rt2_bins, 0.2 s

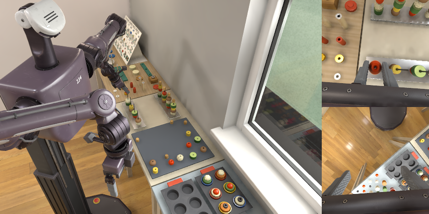R 389 -213 478, 0 0 -100, 0 100 0, 110. L 45 634 135, 39 31 -86, 62 -78 0, 28. Base. Camera 636 -639 1166, -21 73 -65, 96 27 0

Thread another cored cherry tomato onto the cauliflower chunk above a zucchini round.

0 128 128 128 128 128 128 0 128 128 112 128 128 128 198 128 128 128
